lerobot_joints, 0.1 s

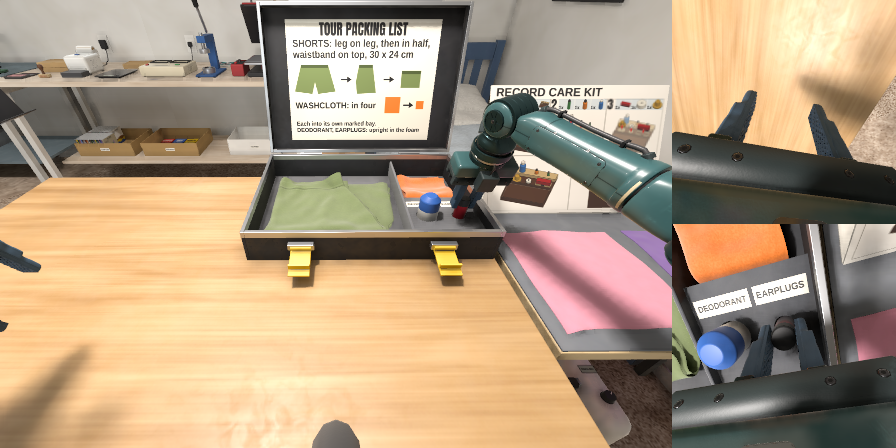R joints 83 34 -74 61 73 -84 26, 648 -276 857, 26 1 -96, 0 -100 -1, 25. L joints 77 100 -58 134 94 -86 -55, 333 381 939, 34 0 -94, -94 0 -34, 60. Torso joints 270. Base. Head 0 38. Camera 116 0 1211, 79 0 -62, 0 -100 0
{"right_j1.pos": 83.2, "right_j2.pos": 34.4, "right_j3.pos": -73.8, "right_j4.pos": 61.2, "right_j5.pos": 73.2, "right_j6.pos": -84.0, "right_j7.pos": 25.6, "right_grip.pos": 23, "left_j1.pos": 77.1, "left_j2.pos": 100.2, "left_j3.pos": -57.5, "left_j4.pos": 133.6, "left_j5.pos": 94.3, "left_j6.pos": -86.2, "left_j7.pos": -54.9, "left_grip.pos": 55, "t1.pos": 270.3, "forward.pos": 0.0, "left.pos": 0.0, "turn_left.pos": 0.0, "pan.pos": 0.0, "tilt.pos": 38.0}

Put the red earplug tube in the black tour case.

{"right_j1.pos": 82.7, "right_j2.pos": 34.4, "right_j3.pos": -73.8, "right_j4.pos": 61.2, "right_j5.pos": 72.9, "right_j6.pos": -83.5, "right_j7.pos": 25.6, "right_grip.pos": 19, "left_j1.pos": 77.1, "left_j2.pos": 100.2, "left_j3.pos": -57.5, "left_j4.pos": 133.7, "left_j5.pos": 94.3, "left_j6.pos": -86.2, "left_j7.pos": -54.9, "left_grip.pos": 55, "t1.pos": 270.3, "forward.pos": -0.1, "left.pos": 0.1, "turn_left.pos": 0.0, "pan.pos": 0.1, "tilt.pos": 37.9}
